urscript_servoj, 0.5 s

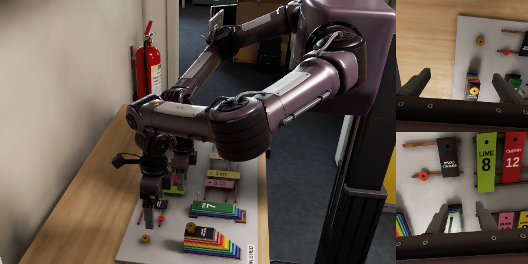R joints 67 4 -101 70 -70 -18 153, 436 29 848, 0 0 -100, 2 -100 0, 48. L joints 76 53 -96 95 -73 -10 133, 466 267 934, 0 0 -100, 2 -100 0, 110. Torso joints 851. Base. Camera 262 1047 1632, 11 -86 -50, -99 -14 3
servoj([1.1641, 0.0767, -1.7592, 1.2141, -1.2176, -0.3081, 2.6760]) # right
rq_move(144) # right
servoj([1.3241, 0.9220, -1.6709, 1.6634, -1.2824, -0.1790, 2.3163]) # left
rq_move(0) # left
set_torso([0.851])
set_base([0.000, 0.000, 0.0000])

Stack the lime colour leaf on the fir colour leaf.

servoj([1.1268, -0.0319, -1.8102, 0.6854, -1.0843, -0.1203, 2.2968]) # right
servoj([1.3242, 0.9247, -1.6706, 1.6659, -1.2817, -0.1791, 2.3159]) # left
set_base([0.000, 0.000, 0.0002])
